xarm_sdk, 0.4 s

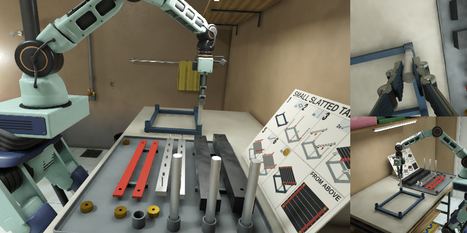R 566 269 170, 1 0 -100, 2 -100 0, 18. Base. Camera 473 -679 362, -2 96 -28, 100 4 5
arm.set_servo_cartesian([566.1, 268.9, 170.0, 180.0, -0.3, 1.1])
arm.set_gripper_position(109)
base.move(0.0, 0.0, 0.0)

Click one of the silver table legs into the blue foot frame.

arm.set_servo_cartesian([566.2, 269.0, 170.4, 179.9, -0.2, 1.1])
arm.set_gripper_position(258)
base.move(-0.1, -0.1, 0.0)
